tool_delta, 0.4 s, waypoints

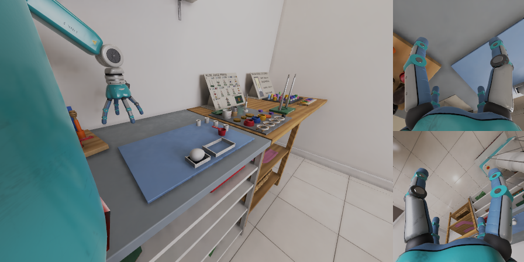R 506 -55 -173, -1 100 0, -64 0 77, 126, tips 0 -73 123, 72 0 123, 0 72 123, -72 0 123. L -296 173 512, 0 100 1, 66 -1 75, 126, tips 0 73 123, 73 0 123, 0 -73 123, -73 0 123. Base. Head 50 25. Camera 292, 0 42 91, 100 0 0

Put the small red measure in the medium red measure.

R501500500500500500500t500500500m500500500r500500500 L500500500500500500499t500500500i500500500m500500500r500500500 B537500499
